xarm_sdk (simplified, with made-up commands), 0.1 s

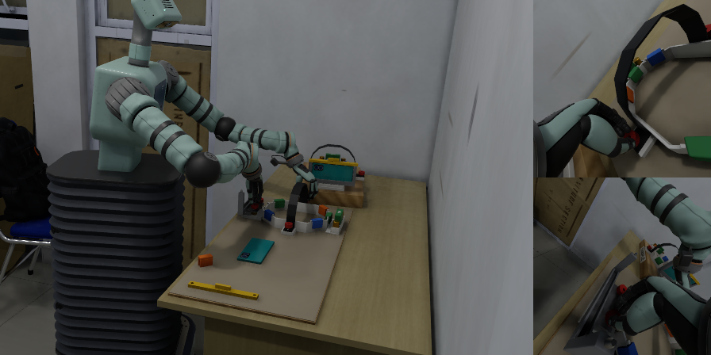R 420 -34 68, 0 -2 -100, 42 91 -1, 12, tips 13 27 104, 18 51 105, 4 52 105. L 595 65 54, 0 0 -100, -90 44 0, 10, tips 12 -28 105, 17 -48 104, 3 -52 105. Base. Camera 430 -1714 685, 2 95 -30, 100 0 6
right.set_servo_cartesian([419.5, -34.3, 68.4, -179.2, 0.6, 155.4])
right.set_gripper_position(123)
right.move_thumb(12.5, 27.3, 104.4)
right.move_index(17.7, 51.3, 105.0)
right.move_middle(3.8, 51.7, 105.1)
left.set_servo_cartesian([595.2, 65.2, 54.3, 179.9, -0.1, -116.2])
left.set_gripper_position(104)
left.move_thumb(12.4, -27.8, 104.5)
left.move_index(17.4, -48.1, 103.9)
left.move_middle(3.2, -52.4, 105.4)
base.move(0.0, 0.0, 0.0)

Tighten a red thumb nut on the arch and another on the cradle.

right.set_servo_cartesian([423.1, -35.0, 67.6, -179.8, 0.2, 181.4])
right.set_gripper_position(121)
right.move_thumb(12.4, 27.5, 104.4)
right.move_index(17.7, 51.9, 105.2)
right.move_middle(3.4, 52.1, 105.3)
left.set_servo_cartesian([595.6, 67.7, 55.2, 179.8, 0.1, -125.6])
left.set_gripper_position(145)
left.move_thumb(12.5, -27.2, 104.8)
left.move_index(17.9, -54.0, 105.7)
left.move_middle(3.1, -51.4, 105.6)
base.move(0.1, -0.1, 0.0)
